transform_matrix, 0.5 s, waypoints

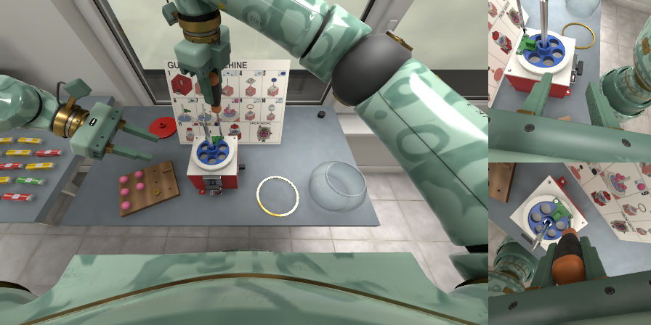R 499 71 300, 1 1 -100, 88 -47 0, 29. L 389 226 235, -2 -80 -60, -100 2 0, 46. Base. Head 0 60. Camera 158 0 556, 50 0 -86, -1 -100 0
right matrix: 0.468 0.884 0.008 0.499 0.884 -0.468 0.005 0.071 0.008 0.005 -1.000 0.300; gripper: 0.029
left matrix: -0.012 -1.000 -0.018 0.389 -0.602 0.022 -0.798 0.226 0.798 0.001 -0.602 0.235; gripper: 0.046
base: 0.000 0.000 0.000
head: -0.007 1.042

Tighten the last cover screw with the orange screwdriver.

right matrix: 0.889 0.458 0.003 0.500 0.458 -0.889 0.008 0.072 0.007 -0.006 -1.000 0.293; gripper: 0.019
left matrix: -0.012 -1.000 -0.018 0.389 -0.602 0.022 -0.798 0.226 0.798 0.001 -0.602 0.236
